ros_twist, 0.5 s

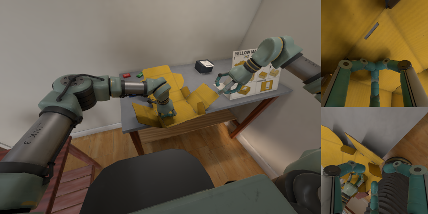R 472 -429 149, 24 34 -91, -95 -10 -29, 45, tips 0 -30 132, 26 15 133, -26 15 132. L 483 -152 3, 12 -22 -97, 98 -10 14, 0, tips 0 9 133, 6 -2 130, -7 -2 132. Base. Camera 101 -20 504, 67 -15 -73, -22 -97 0

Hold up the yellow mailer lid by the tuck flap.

right_twist: {linear: {x: 0.039, y: 0.149, z: -0.018}, angular: {x: -0.31, y: 0.28, z: -0.59}}
right_gripper: {position: 0.076}
right_thumb: {thumb_x: 0.000, thumb_y: -0.026, thumb_z: 0.025}
right_index: {index_x: 0.024, index_y: 0.013, index_z: 0.024}
right_middle: {middle_x: -0.023, middle_y: 0.014, middle_z: 0.024}
left_twist: {linear: {x: 0.001, y: 0.001, z: 0.000}, angular: {x: 0.00, y: 0.00, z: 0.00}}
left_gripper: {position: 0.000}
left_thumb: {thumb_x: 0.000, thumb_y: 0.000, thumb_z: 0.000}
left_index: {index_x: 0.000, index_y: 0.000, index_z: 0.000}
left_middle: {middle_x: 0.000, middle_y: 0.000, middle_z: 0.000}
cmd_vel: {linear: {x: 0.000, y: 0.000}, angular: {z: 0.000}}
